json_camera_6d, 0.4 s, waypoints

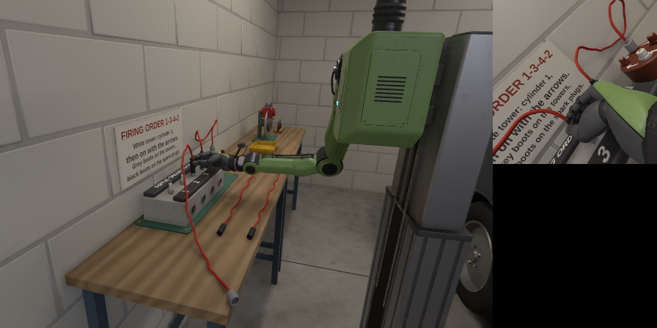R -200 -7 1153, -90 22 -38, -43 -32 84, 9, tips 17 36 124, 26 58 126, 9 64 127, -10 43 56. Base. Camera 516, 3 -95 -32
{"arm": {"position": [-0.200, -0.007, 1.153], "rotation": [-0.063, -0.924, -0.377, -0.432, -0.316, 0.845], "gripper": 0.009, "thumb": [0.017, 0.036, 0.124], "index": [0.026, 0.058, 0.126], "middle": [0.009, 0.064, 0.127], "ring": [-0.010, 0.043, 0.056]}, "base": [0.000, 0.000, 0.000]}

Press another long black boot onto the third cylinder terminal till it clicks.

{"arm": {"position": [-0.199, -0.008, 1.154], "rotation": [-0.082, -0.924, -0.373, -0.428, -0.306, 0.851], "gripper": 0.000, "thumb": [0.018, 0.062, 0.113], "index": [0.021, 0.041, 0.120], "middle": [0.005, 0.044, 0.119], "ring": [-0.010, 0.043, 0.056]}, "base": [0.000, 0.000, 0.001]}
